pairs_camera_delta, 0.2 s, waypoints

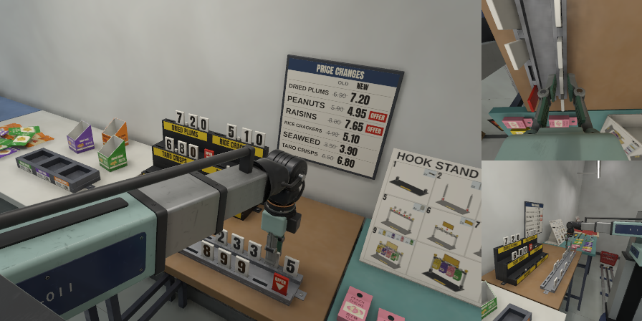R 78 221 791, -5 88 46, 50 -38 78, 20. Base. Camera 612, 5 -88 -46

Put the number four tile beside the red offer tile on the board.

position x=+0 y=+0 z=+0 grip=-20 | base forward=+0 left=+0 turn_left=+0.0
